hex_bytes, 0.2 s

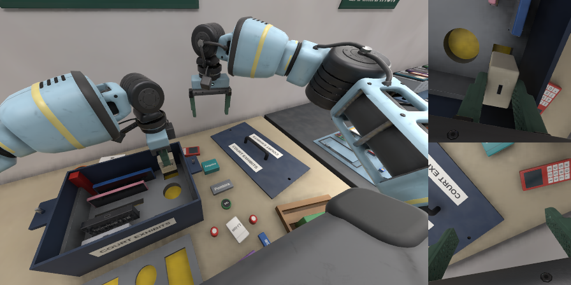R -13 266 446, 0 100 0, -99 0 -14, 104. L -152 339 295, 0 100 0, -40 0 92, 30. Base. Head -23 43. Camera 1308, 0 68 73, 100 0 0

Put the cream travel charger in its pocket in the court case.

8008008008008008000EC8007FF8B5800800800D038037FC800800800
